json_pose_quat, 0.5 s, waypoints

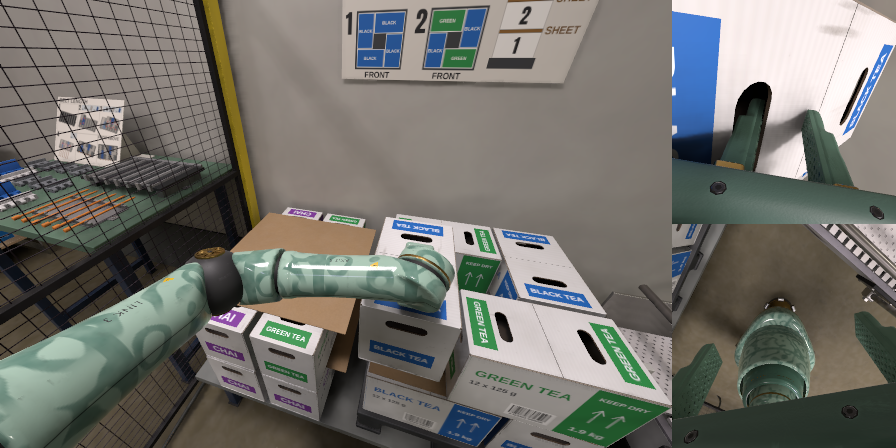R 274 -449 742, -1 1 -100, -65 -76 0, 110. L 638 -14 604, 76 -2 -65, 65 1 76, 32. Base. Head 17 33. Camera 205 26 996, 80 25 -55, 29 -96 0
{"right": {"position": [0.274, -0.449, 0.742], "rotation": [0.002, -0.938, 0.346, 0.004], "gripper": 0.110}, "left": {"position": [0.638, -0.014, 0.604], "rotation": [0.303, 0.643, 0.641, 0.288], "gripper": 0.032}, "base": [0.000, 0.000, 0.000], "head": [0.298, 0.580]}

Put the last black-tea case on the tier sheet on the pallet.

{"right": {"position": [0.272, -0.449, 0.742], "rotation": [0.002, -0.938, 0.346, 0.003]}, "left": {"position": [0.639, -0.021, 0.541], "rotation": [0.303, 0.640, 0.640, 0.299], "gripper": 0.029}, "head": [0.297, 0.577]}
